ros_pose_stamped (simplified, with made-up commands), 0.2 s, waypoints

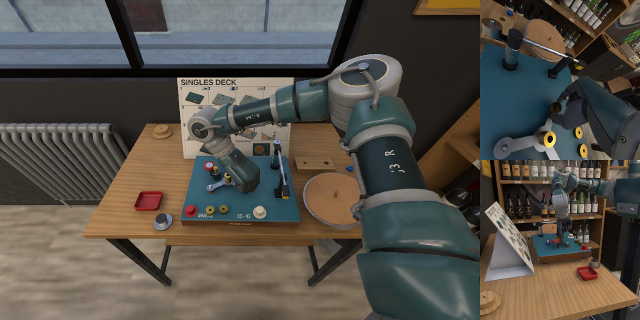R 462 -129 881, 0 0 -100, -71 -70 0, 14, tips 15 26 125, 15 67 126, 6 44 74, -10 40 66, -22 39 60. Base. Camera 132 -24 1346, 68 -18 -71, -26 -97 0
pose: {position: {x: 0.4623, y: -0.1290, z: 0.8811}, orientation: {x: 0.922, y: -0.388, z: -0.001, w: 0.001}}
gripper: {position: 0.0139}
thumb: {thumb_x: 0.0150, thumb_y: 0.0262, thumb_z: 0.1246}
index: {index_x: 0.0148, index_y: 0.0666, index_z: 0.1259}
middle: {middle_x: 0.0062, middle_y: 0.0436, middle_z: 0.0741}
ring: {ring_x: -0.0098, ring_y: 0.0403, ring_z: 0.0657}
little: {little_x: -0.0215, little_y: 0.0392, little_z: 0.0595}
base: {forward: 0.0000, left: 0.0000, turn_left: 0.000}

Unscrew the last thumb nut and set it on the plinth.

pose: {position: {x: 0.4623, y: -0.1291, z: 0.8805}, orientation: {x: 0.922, y: -0.388, z: -0.001, w: 0.002}}
gripper: {position: 0.0000}
thumb: {thumb_x: 0.0150, thumb_y: 0.0314, thumb_z: 0.1241}
index: {index_x: 0.0154, index_y: 0.0608, index_z: 0.1249}
middle: {middle_x: 0.0061, middle_y: 0.0439, middle_z: 0.0744}
ring: {ring_x: -0.0098, ring_y: 0.0404, ring_z: 0.0655}
little: {little_x: -0.0212, little_y: 0.0394, little_z: 0.0593}
